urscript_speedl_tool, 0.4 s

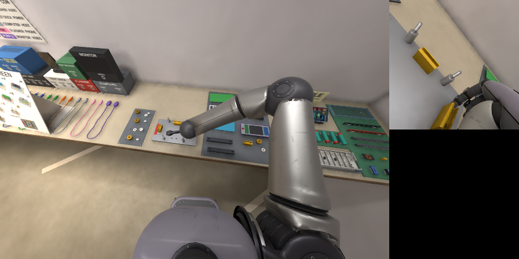R -17 571 347, 0 100 0, 15 0 99, 22, tips 12 15 104, 13 62 105, 6 38 53, -9 36 47. Base. Head 2 58. Camera 597, 0 85 53, 100 0 0

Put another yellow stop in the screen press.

speedl(in_tool([0.000, 0.000, 0.000, 0.00, 0.00, 0.00]), a=5)
rq_move(156)
set_thumb([-0.005, -0.059, 0.010])
set_index([-0.006, 0.062, 0.010])
set_middle([0.000, -0.001, 0.009])
set_ring([0.000, -0.003, 0.010])
set_base([0.000, 0.000, 0.000])
set_head([0.00, 0.00])
